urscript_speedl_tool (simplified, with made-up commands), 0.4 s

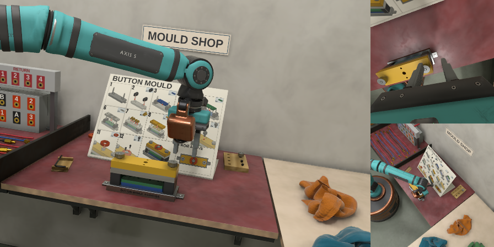R 35 308 908, 1 100 3, 97 0 -24, 44. Base. Camera 444, 3 24 97, 99 -11 0

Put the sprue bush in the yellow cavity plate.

speedl(in_tool([0.151, 0.177, 0.007, 0.02, 0.22, -0.16]), a=5)
rq_move(153)
set_base([0.000, 0.000, 0.000])
